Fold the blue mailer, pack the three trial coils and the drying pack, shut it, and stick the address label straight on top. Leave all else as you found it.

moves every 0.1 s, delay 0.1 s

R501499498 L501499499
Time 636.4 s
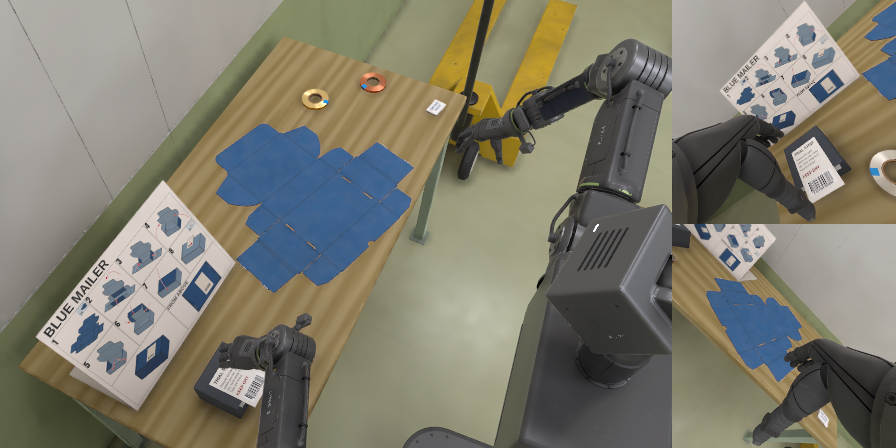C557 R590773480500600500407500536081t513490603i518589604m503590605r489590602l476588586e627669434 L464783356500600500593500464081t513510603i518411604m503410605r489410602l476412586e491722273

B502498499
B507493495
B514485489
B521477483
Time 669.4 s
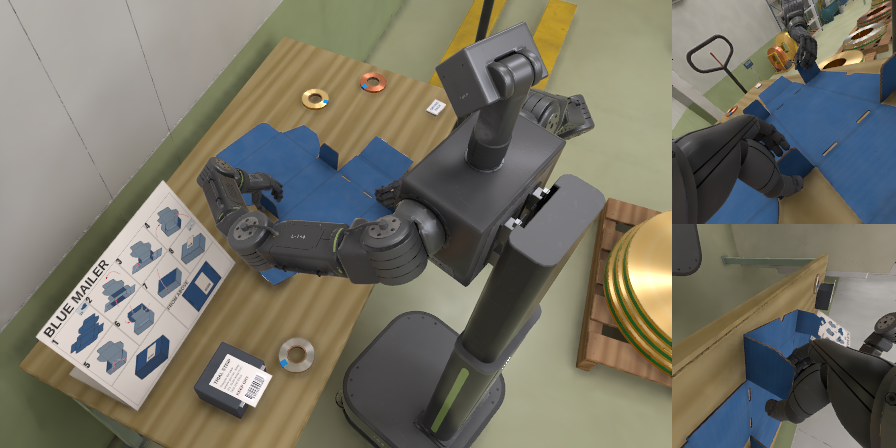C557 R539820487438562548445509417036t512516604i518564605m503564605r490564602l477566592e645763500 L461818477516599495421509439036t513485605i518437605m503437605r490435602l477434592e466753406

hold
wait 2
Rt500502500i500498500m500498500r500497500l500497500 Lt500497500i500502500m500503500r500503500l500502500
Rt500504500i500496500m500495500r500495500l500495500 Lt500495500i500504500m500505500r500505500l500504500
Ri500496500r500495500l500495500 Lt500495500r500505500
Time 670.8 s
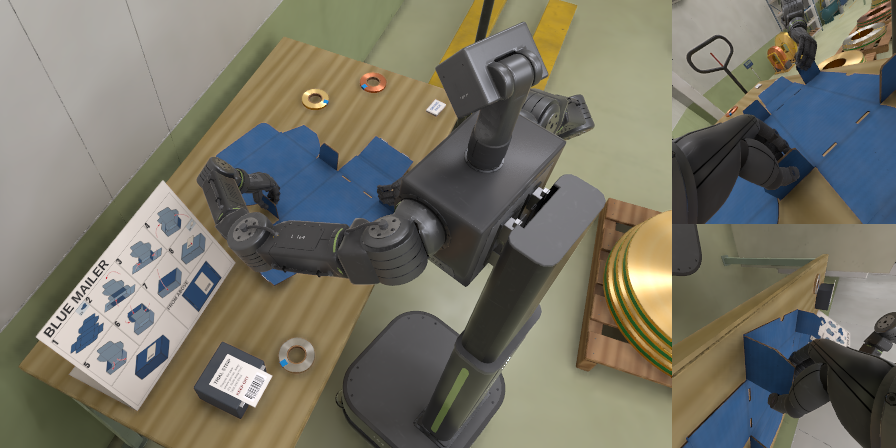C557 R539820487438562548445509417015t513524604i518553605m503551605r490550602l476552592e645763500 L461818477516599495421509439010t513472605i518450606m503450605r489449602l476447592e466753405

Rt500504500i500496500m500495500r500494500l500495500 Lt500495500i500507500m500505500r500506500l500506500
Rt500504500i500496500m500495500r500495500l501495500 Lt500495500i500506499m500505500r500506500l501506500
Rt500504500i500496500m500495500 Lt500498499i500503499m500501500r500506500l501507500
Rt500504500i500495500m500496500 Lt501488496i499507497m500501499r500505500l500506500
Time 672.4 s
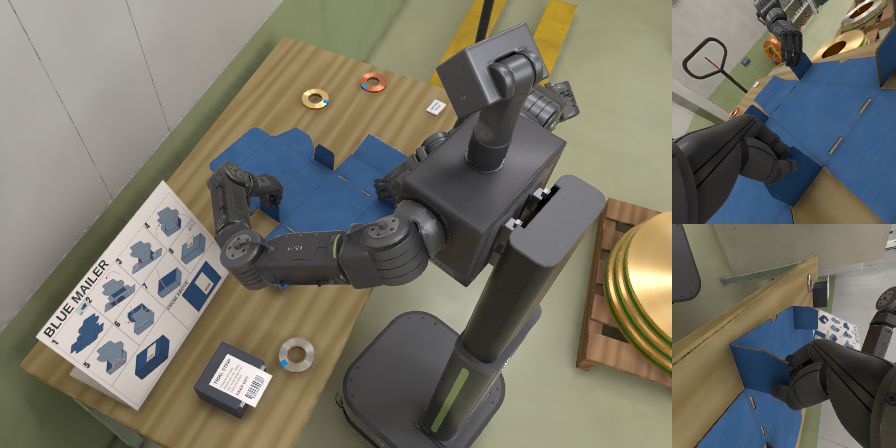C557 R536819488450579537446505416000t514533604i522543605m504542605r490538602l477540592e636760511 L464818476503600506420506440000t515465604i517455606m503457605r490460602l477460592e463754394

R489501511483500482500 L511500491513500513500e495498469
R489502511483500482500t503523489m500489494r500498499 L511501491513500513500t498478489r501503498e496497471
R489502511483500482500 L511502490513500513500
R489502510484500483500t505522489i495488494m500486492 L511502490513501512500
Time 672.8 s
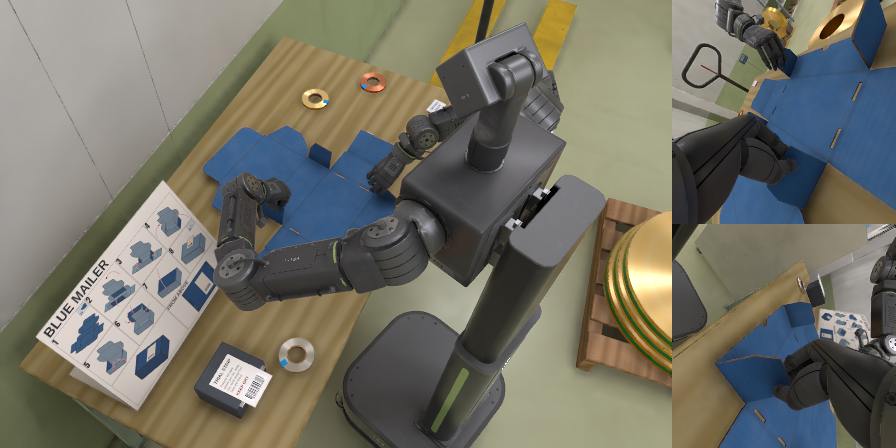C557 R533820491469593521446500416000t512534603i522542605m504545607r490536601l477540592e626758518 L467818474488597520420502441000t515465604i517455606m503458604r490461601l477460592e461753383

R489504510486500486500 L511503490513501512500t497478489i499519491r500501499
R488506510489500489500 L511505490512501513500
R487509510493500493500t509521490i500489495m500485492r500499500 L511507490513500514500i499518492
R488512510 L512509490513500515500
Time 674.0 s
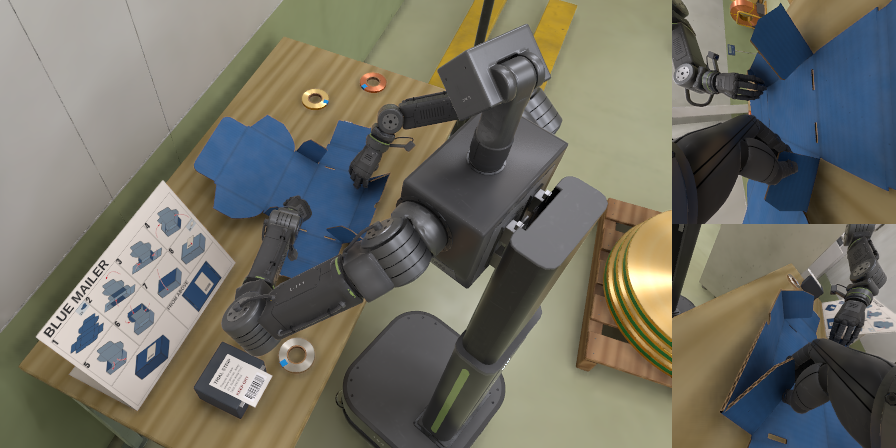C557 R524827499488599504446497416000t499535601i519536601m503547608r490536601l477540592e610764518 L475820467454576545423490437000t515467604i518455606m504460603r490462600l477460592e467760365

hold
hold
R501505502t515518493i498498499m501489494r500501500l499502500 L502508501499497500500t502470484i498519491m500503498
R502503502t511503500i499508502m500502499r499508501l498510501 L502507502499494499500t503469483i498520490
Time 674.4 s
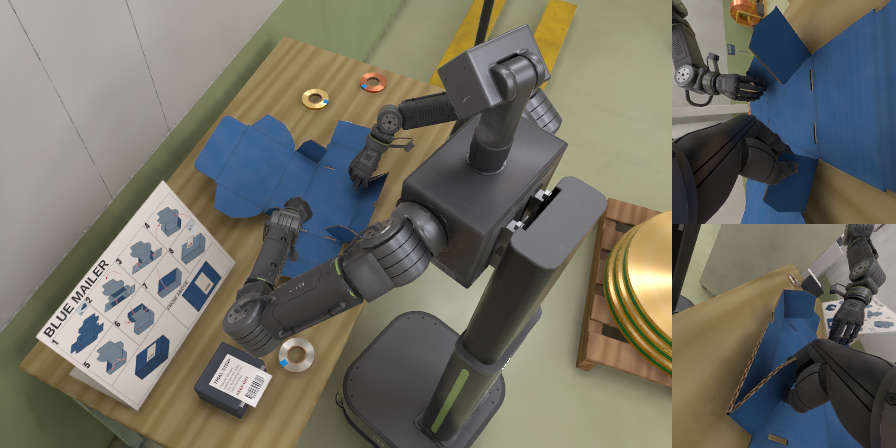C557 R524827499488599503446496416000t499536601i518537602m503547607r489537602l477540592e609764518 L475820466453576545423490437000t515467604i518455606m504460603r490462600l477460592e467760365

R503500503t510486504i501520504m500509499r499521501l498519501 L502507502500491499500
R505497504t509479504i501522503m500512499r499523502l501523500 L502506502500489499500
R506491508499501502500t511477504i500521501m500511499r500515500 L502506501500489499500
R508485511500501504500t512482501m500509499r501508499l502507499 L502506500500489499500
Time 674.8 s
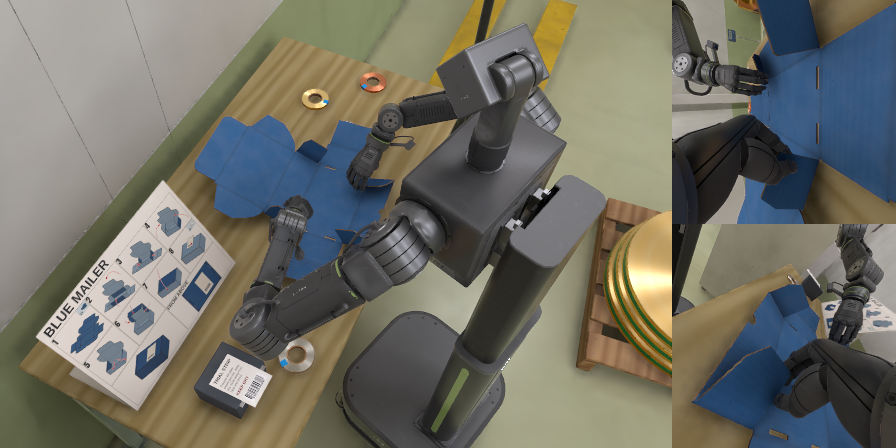C557 R525826500488599502446495416029t508519604i518561605m504559606r488559603l476563593e611763519 L476820468449576540431492428000t514466604i517456606m504459604r490462600l477460592e471765364

R510479514500501507500t506493500i499504500r501505499l501503499 L501506500500489499500
R511477514501501508500t502501500i500499500m500502499 L501506500500489499500
R512474512501501509500t498504500 L503506499500489499500
R513471510502501509500 L505506498501489499500
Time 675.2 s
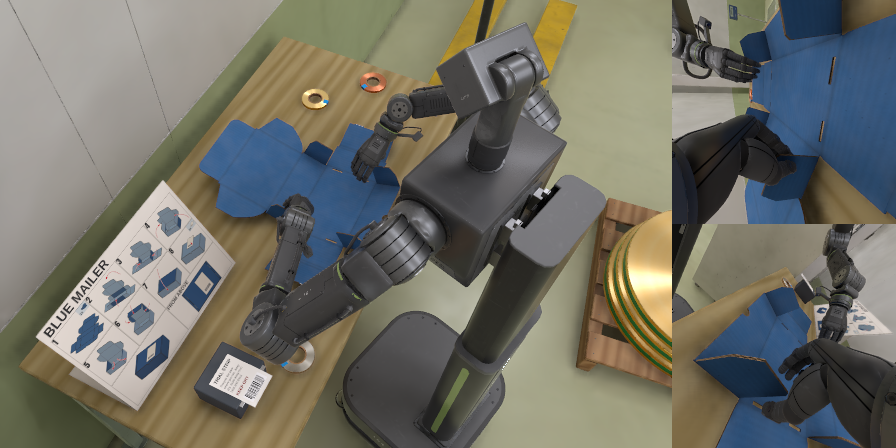C557 R528819505479598503445491417038t514513605i518564605m504564605r489564602l477566592e618758520 L476821468446577534440493420000t513466604i517456606m504458604r490461601l477460592e475770364

R514468507502501510500i500499500 L507507497500490499500i499518491m500506496r501503498
R515467505502501511500 L508507496500490499500
R515466504502501512500 L509509496
R514468504501501511500 L510510495500496500500m499506497r500502499
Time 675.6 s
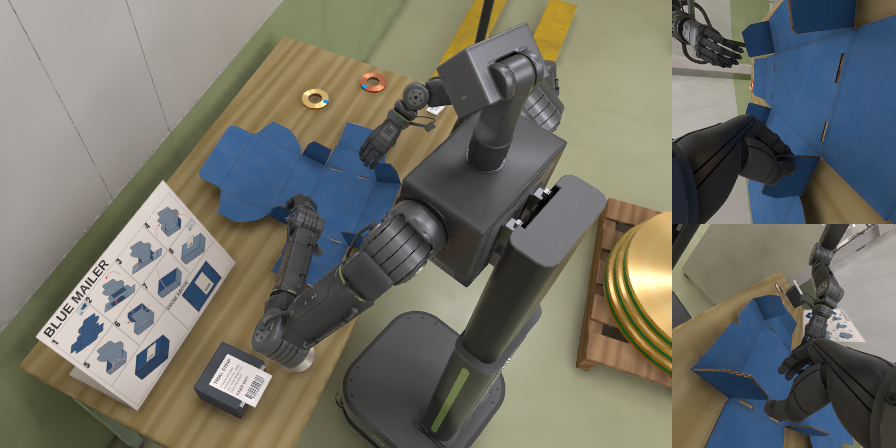C557 R533807508467594506446486417036t513515604i518564605m504564605r489564602l477566592e629751521 L478821467443577529449495414000t512466604i518456606m505457604r490460601l477460592e480774363

R509477502501500508500 L509512495
L508512495
L505512496t506470484l501502499
hold
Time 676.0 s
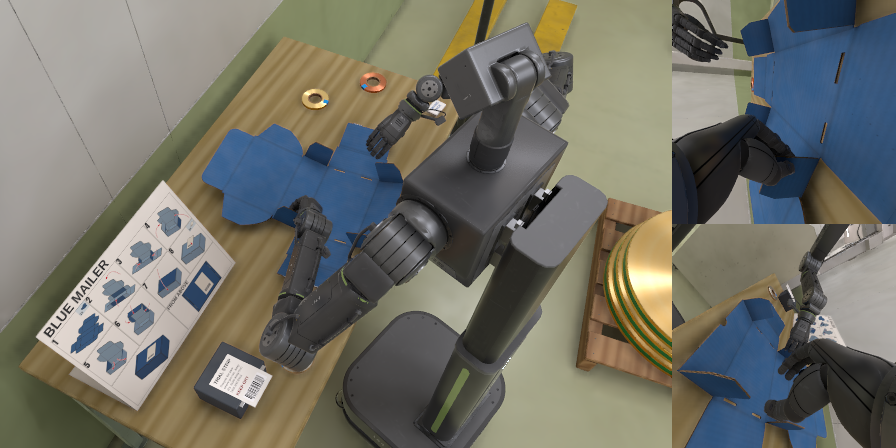C557 R535802508461592507447483417036t513515604i518563605m504564605r489564602l477566592e633746521 L481822466442576529450495413000t510466604i518456606m503457604r489458602l476459592e482776362

hold
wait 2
L500505497t504484493i499510496m500503498r501502499l501501500
L500502497t501500500i500501500m500501500r500501500l501500500
L500500498t500501500i500499500m500499500r500499500l500499500
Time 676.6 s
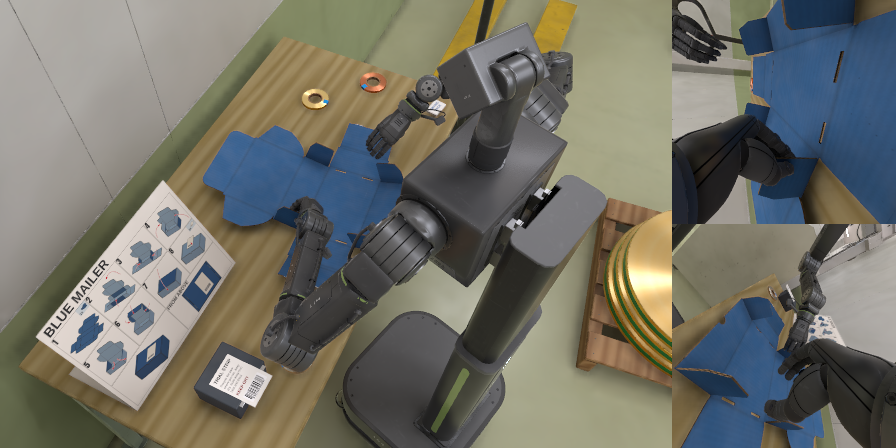C557 R535802508461592507447483417036t513515604i518563605m504564605r489564602l477566592e633746521 L481822466442577528450495413000t509467604i517456606m503457604r489458602l475460592e483776362

L500497499499500498500t500501500i500499500m500498500r500498500
L498494500497500491500t500501500i500498500m500497500r500497500l499497500
L495492500494500483500t500502500i500498500m500497500r500496500l500496500
L493492500491500476500t502508500i500490499m500492500r500488500l500487501
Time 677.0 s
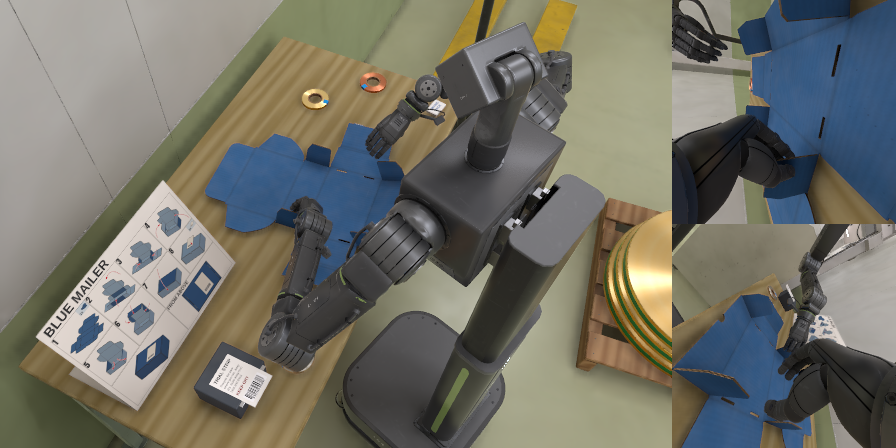C557 R535802508461592507447483417036t513515604i518563605m504564605r489564602l477566592e633746521 L481821466447580526450495414003t509470604i517453606m503454605r489456602l475458592e479774363

L492492501490500473500t502513500i500486499m500487500r500484500l501481500
L492492501490500473500t502510500m500488500r500488500l502484499
L492492502490500473500t502506500m500492501r500493500
L493492502490500473500i500498500l501496499
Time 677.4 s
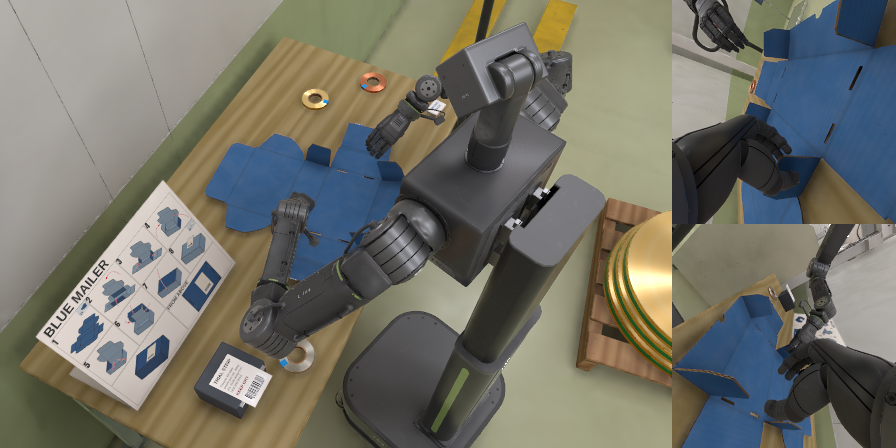C557 R535802509461592507447483417036t513515604i518563605m504564605r489564602l477566592e633746521 L479820466470594518449500414026t511480604i518441605m503443604r489442602l476441592e473768366

L493493502491500474500
L495494501494500481500
hold
hold
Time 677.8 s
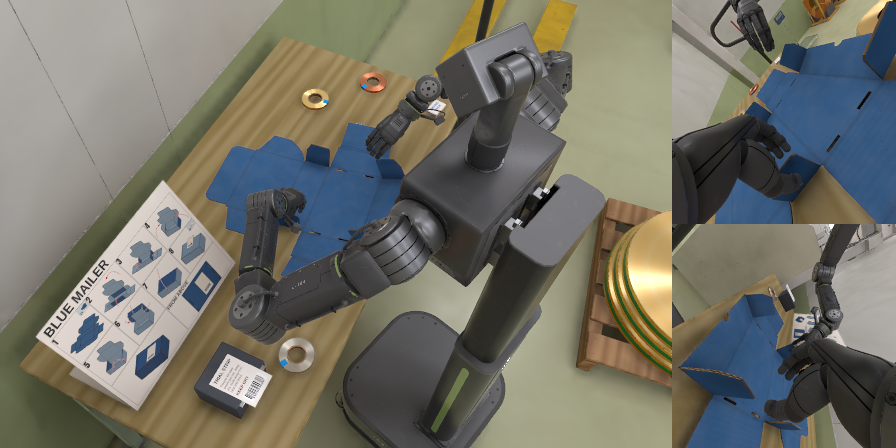C557 R535802508461592507447483417036t513515604i518563605m504564605r489564602l477566592e633746521 L478818467499600507450506413030t513482604i518439605m503440605r489439602l477437592e469764372

L501499499500500499500
hold
hold
hold
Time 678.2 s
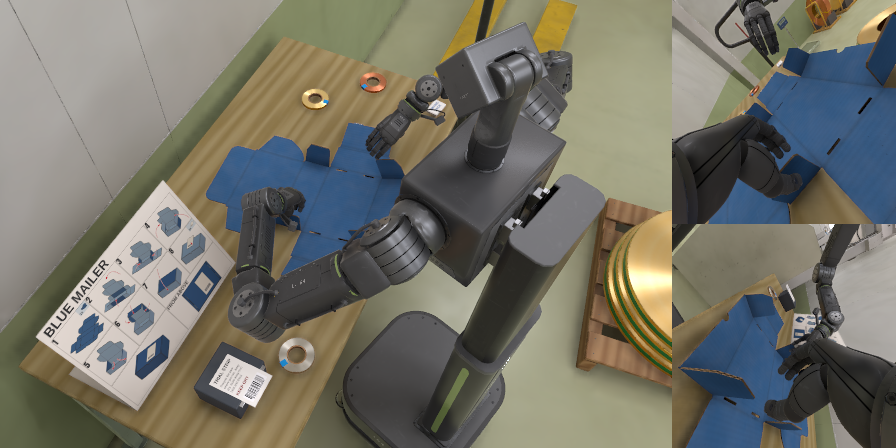C557 R535802508461592507447483417036t513515604i518563605m504564605r489564602l477566592e633746521 L478817467502600507450507414030t513482604i518439605m503440605r489439602l477437591e468764372

L500500499
R501500498500501500500 B500499501
L500500498500501500500 B500497503
R501500497 B500496504
R501499497500501500500 L499500499 B500495505
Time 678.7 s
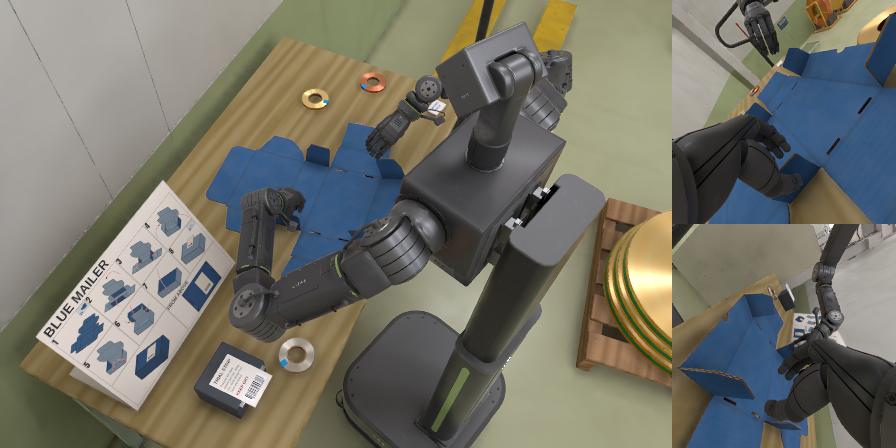C557 R535802508461592507446483417036t513515604i518563605m504564605r489564602l477566592e634746521 L478817467502600507450507414030t513482604i518439605m503440605r489439602l477437591e469764372

R501499496 L499499499500501500500 B501494505
R500499495500501500500 L498499498500502500500 B501493506
R500500494500502500500 L498499498 B501492507
R500500494 L498500498500502500500 B500491508
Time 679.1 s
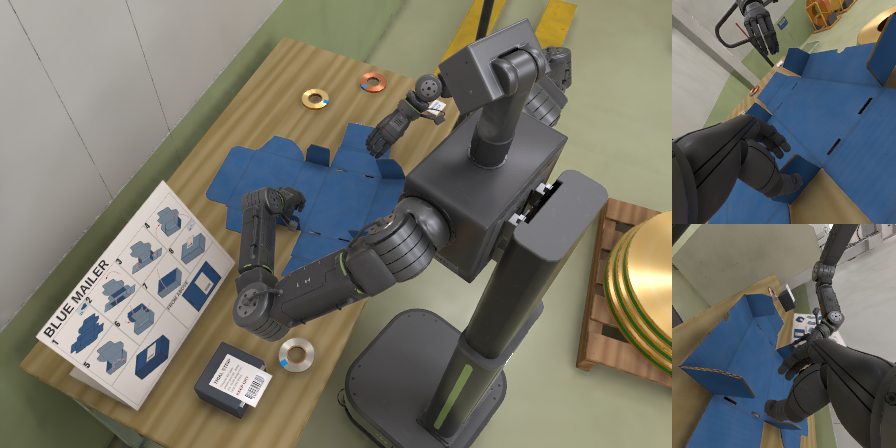C557 R535802509461592507447483417036t513515604i518563605m504564605r489564602l477566592e634746524 L478817467502600507450507414030t513482604i518439605m503440605r489439602l477437591e471764372

R501500493500502500500 L498500497500502500500 B500490509
R502500493500502500500 L498500497500502500500 B500490510
R501499492500503500500 L497499497500502500500 B501489511
R500499492 L496499497500503500500 B501488512
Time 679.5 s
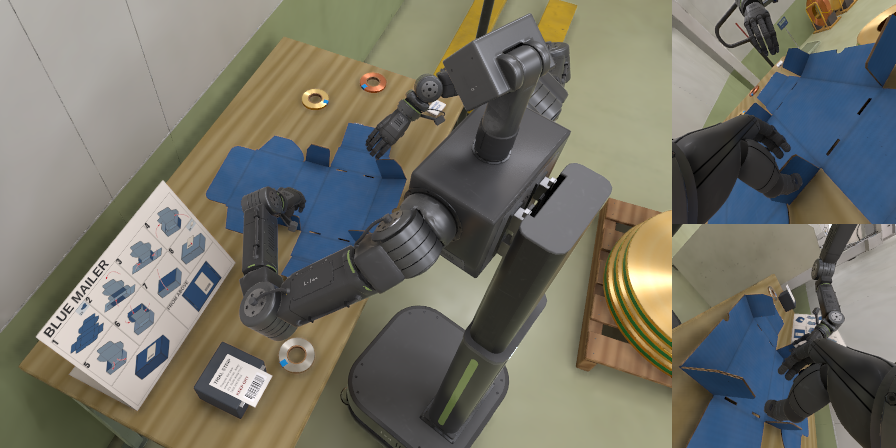C557 R535802508461592507447483417036t513515604i518563605m504564605r489564602l477566592e633746529 L478817467502600507451507413030t513482604i518439605m503440605r489439602l477437591e475763373

R500499491500503500500 L496499497500503500500 B501486512
R501500491500503500500 L497500497500503500500 B501486513
R502500490500503500500 L497500497500503501500 B501485514
R502500490500503500500 L497500497500503501500 B501485515
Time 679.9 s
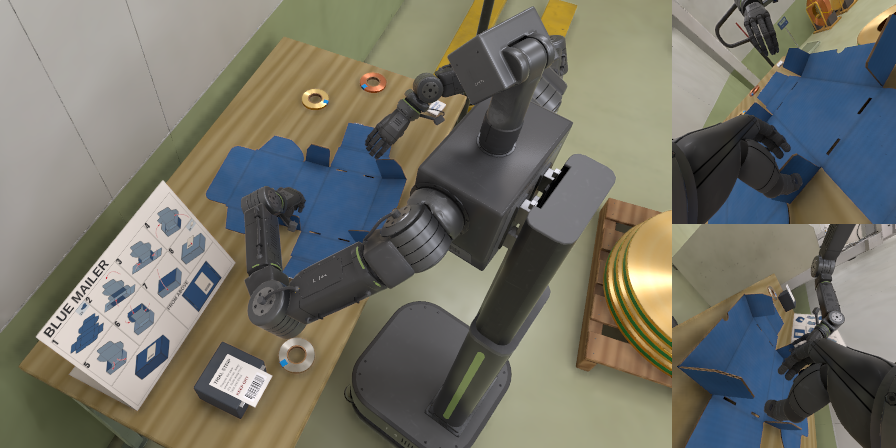C557 R534802509461592507447483417036t513515604i518563605m504564605r489564602l477566592e633746536 L478817467502600506451507413030t513482604i518439605m503440605r489439602l477437591e479763373

R500499489500503500500 L495499497500504500500 B501484515
R500499490500504500500 L495499497500504500500 B502484515
R500499489500504500500 L495499497500504500500 B502483515
R501500489500504501500 L495500496500503500500 B501483516
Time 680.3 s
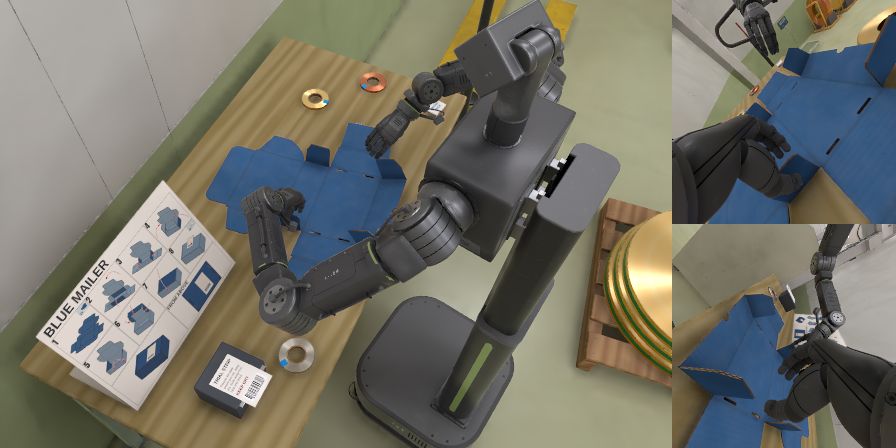C557 R534802509461592507447484417036t513515604i518563605m504564605r489564602l477566592e631746543 L478817467502600507450507413030t513482604i518439605m503440605r489439602l477437591e484762375

R501500488500504501500 L496500496500503500500 B501482516
R502499488500503500500 L496499496500504500500 B501482517
R501499488500504500500 L496499496500504500500 B501482517
R500499489500504500500 L495500497500504500500 B501482517
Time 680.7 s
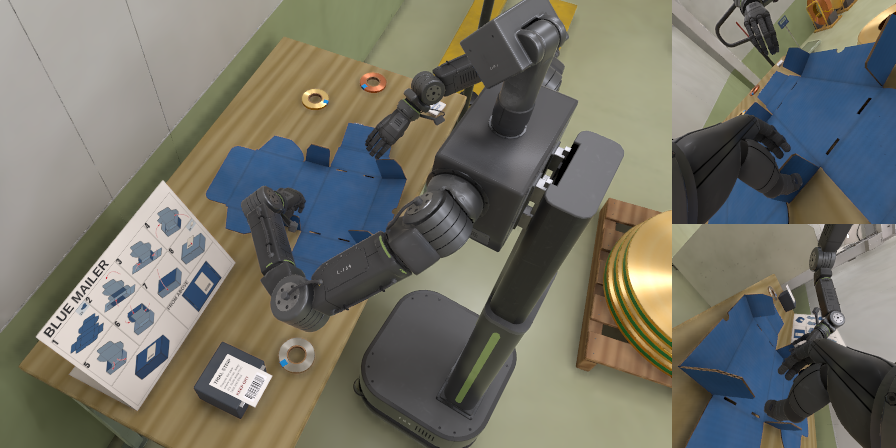C557 R534802509461592506447483417036t513515604i518563605m504564605r489564602l477566592e630747549 L478817466502600506451507413030t513482604i518439605m503440605r489439602l477437591e489762376

R500500488500504500500 L495500496500504500500 B502481517
R501499488500504500500 L495500496500504500500 B502481517
R501499488500504500500 L495499497500504500500 B501482517
R501500488500504500500 L496499497500504500500 B501482517
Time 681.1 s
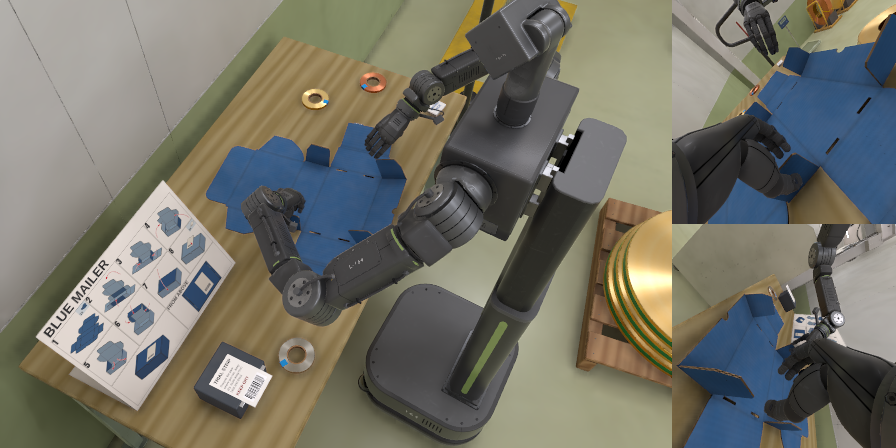C557 R534802509461592506447483417036t513515604i518563605m504564605r489564602l477566592e628749556 L478817466502600506451507413030t513482604i518439605m503440605r489439602l477437591e494762379

R501499487500503500500 L496499496500504501500 B501482517
R501500488500503500500 L496499496500504500500 B502482517
R501500489500504500500e498508496 L495499497500504500500 B502483516
R501499489500504501500e499509495 L495500497500503500500 B501483516
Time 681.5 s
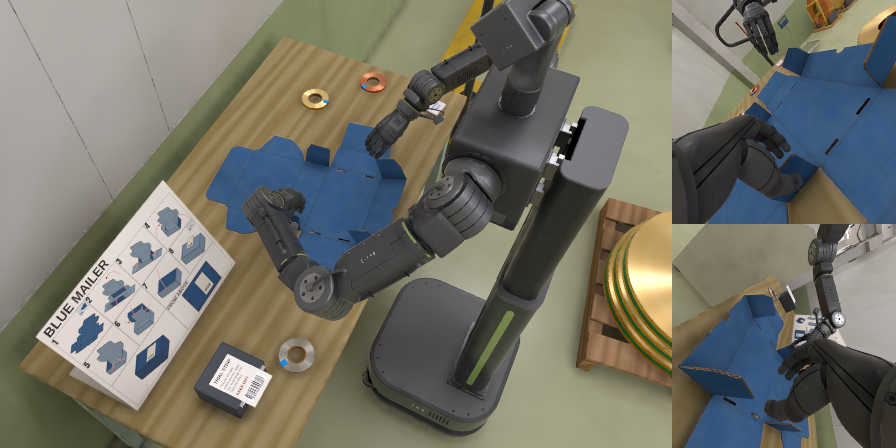C557 R534802509461592506448483417036t513515604i518563605m504564605r489564602l477566592e625754564 L478817466502600507451507413030t513482604i518439605m503440605r489439602l477437591e501761383

R501499489500504500500 L495500497500503500500 B501483515
R502499489500503500500 L496499496500503500500 B501484515
R501499489500503500500 L496499496500503500500 B501485514
R500500490500503500500 L496500496500504500500 B501485514
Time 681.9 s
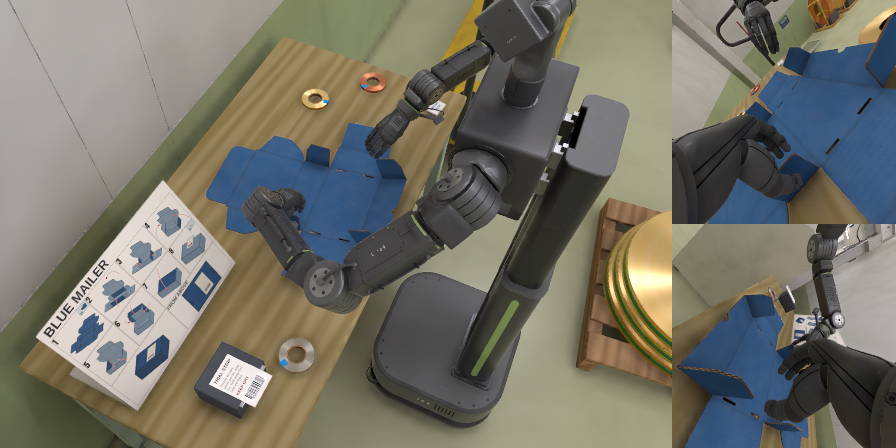C557 R534802508461592506448483417036t513515604i518563605m504564605r489564602l477566592e622757569 L478817466502600506451507413030t513482604i518439605m503440605r489439602l477437591e505761385

R501500491501503500500 L496500496 B501485514
R501500492500503500500 L497499498500503500500 B501486513
R501499492500503501500 L497499498500503500500 B501487512
R501499491500503501500 L497499498 B501488511
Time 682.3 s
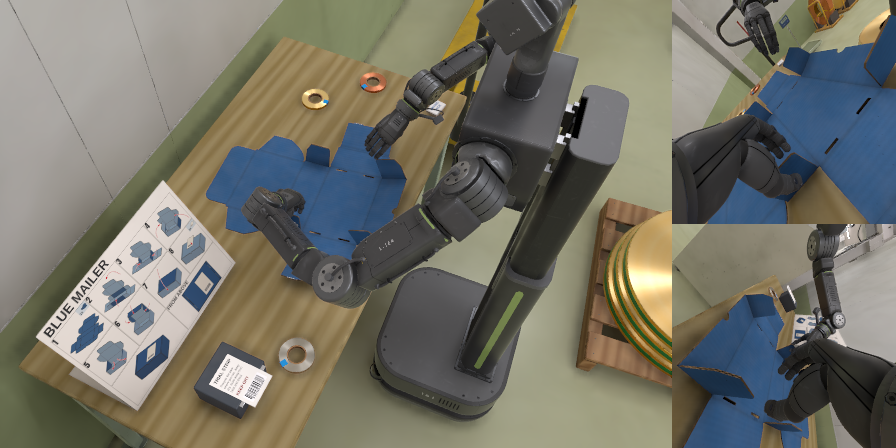C557 R534802509461592506448483416036t513515604i518563605m504564605r489564602l477566592e620761573 L478817466502600506451507413030t513482604i518439605m503440605r489439602l477437591e509761388

R501499492 L497499497500502501500 B501489510
R501500493500502500500 L498499498500502501500 B501490509
R501500494500502500500 L498500497500503500500 B501491509
R501500494500502500500 B500492508
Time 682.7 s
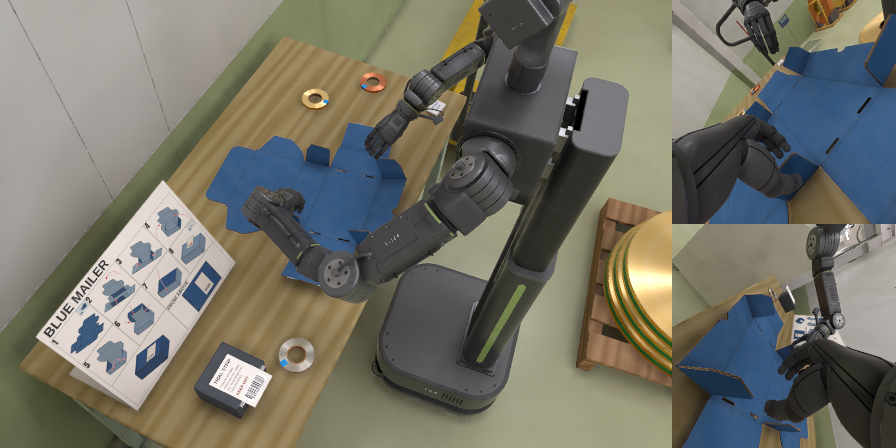C557 R534802508461592506448483417036t513515604i518563605m504564605r489564602l477566592e618764575 L478817466502600507451507413030t513482604i518439605m503440605r489439602l477437591e512761391

R501499495 L499500498500502500500 B500493507
R501499495500501500500 L499499498 B500494506
R502499496500501500500 B501495505
R501500497 L499499499500501500500 B500496504
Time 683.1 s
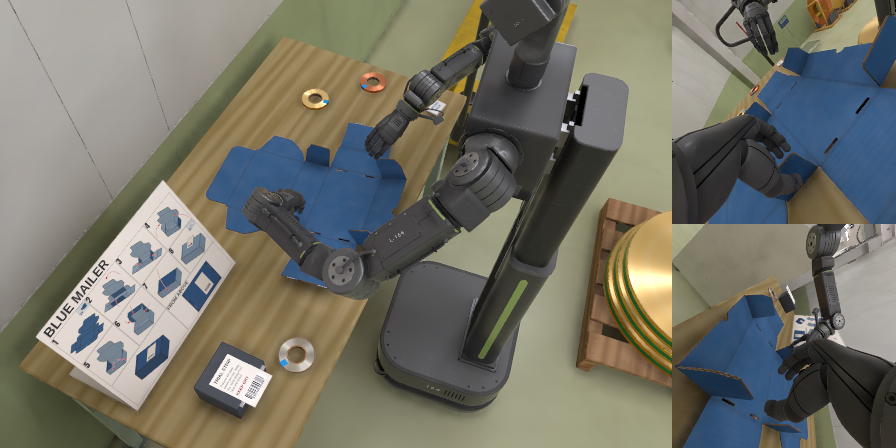C557 R534802508461592506448483416036t513515604i518563605m504564605r489564602l477566592e617765576 L478817466502600507451507413030t513482604i518439605m503440605r489439602l477437591e513761392

R501500497500501500500 B500497503
L500499499 B500498502
hold
hold
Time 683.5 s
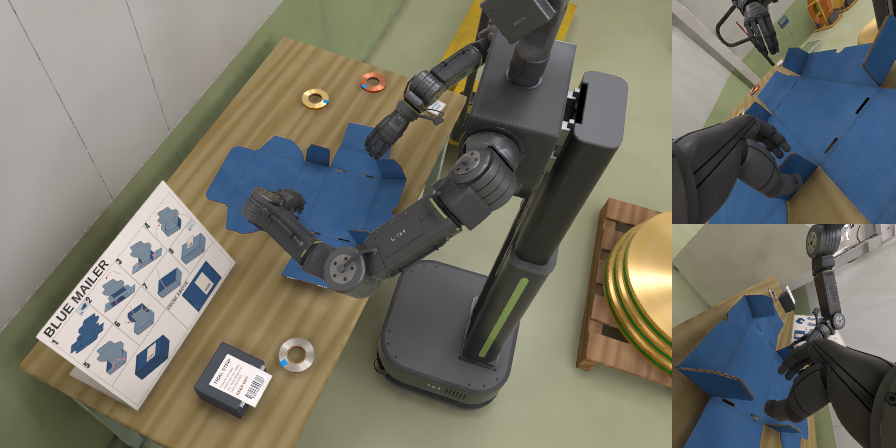C557 R534802508461592506448483417036t513515604i518563605m504564605r489564602l477566592e616766576 L478817466502600507451507413030t513482604i518439605m503440605r489439602l477437591e514760393

hold
hold
R485501485499497490500t500498500i500503500m500502500r500503500l500502500 L501500500499500498500t500498500i500502500m500503500r500502500l500503500
R469502470498494480500t500492500i500508500m500508500r500508500l500508500 L500500501499500496500t500495500i500505500m500505500r500505500l500506500e495496507
R457506457497492472500t500487500i500513500m500513500r500513500l500512499 L499500502498500495500m500505500e493495509
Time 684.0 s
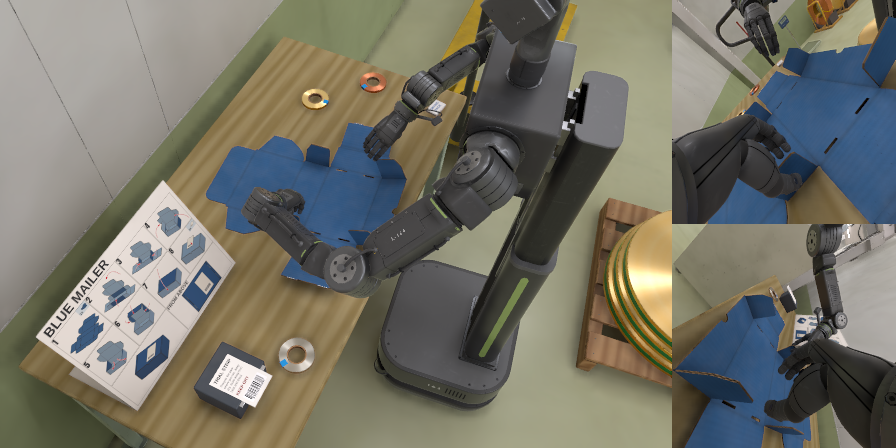C557 R532802506465594505448485416038t513514604i518565605m504565605r489565602l477567592e614767576 L478817465503600506451507413028t513481604i518440605m503441605r489440602l477439592e514760393

R456513455497491472500t500485500i500514500m500514500r500514500l500512498 L497501502498500495500t500496500i500505500m500504500r500504500l500504500
R464526461498493478500t500490500 L499501501498500495500t500497500e493495509
R474538471499495485500l500503499 L500500501498499495500t501492498i500505499m500503499
R485549482499497492500l500502499 L501499501498499495500t500500501i500501500m500501500e492493510
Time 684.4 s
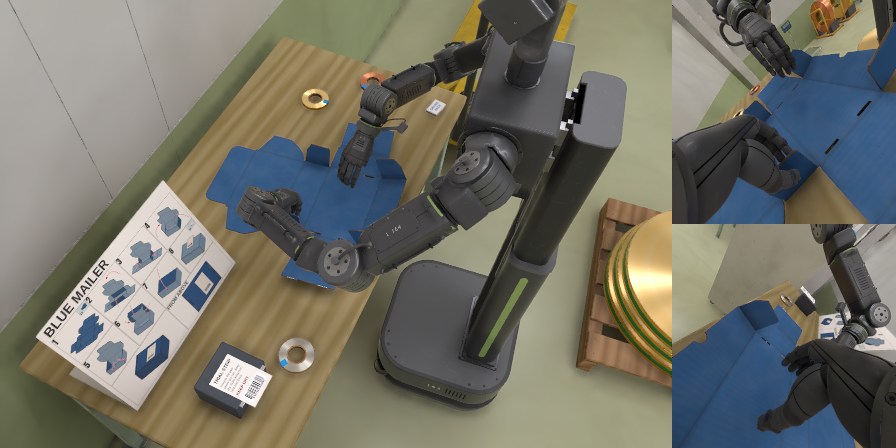C557 R517811490497600501454499411069t513498605i518580605m504580605r489580602l477580590e583776561 L477818466510599504452508413016t513475604i518447605m503446605r489445602l476444592e511758396

R492554490 L501499502498500495500t500495499i500503499m500502499
R496548496 L501500502499500496500t501486495i500508497m500504498
R498538498 Lt500501500i500499500m500499500
R500528500
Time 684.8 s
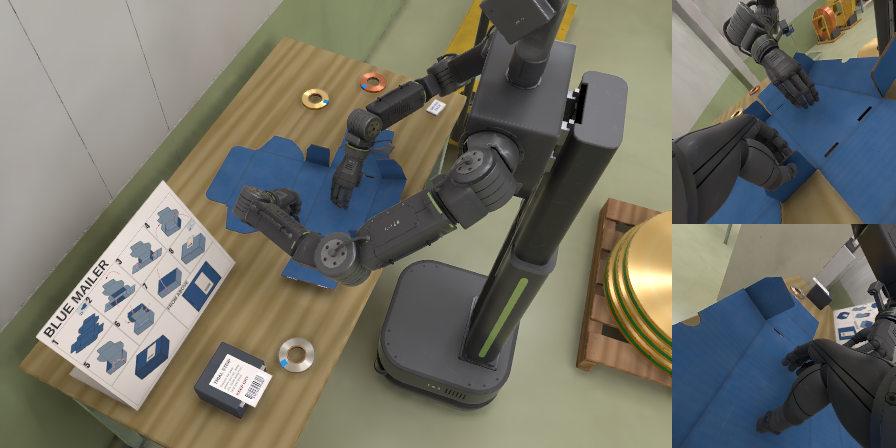C557 R515827488501600500455500411070t513498605i518580605m504580605r489581602l477580590e581780555 L477818467515599502453509412004t514467602i518451603m503449604r489445602l476444592e510757399

R502521500 L501499500t499510503i500494502
R502513500 Lt499504501i500498501
R501506501
hold
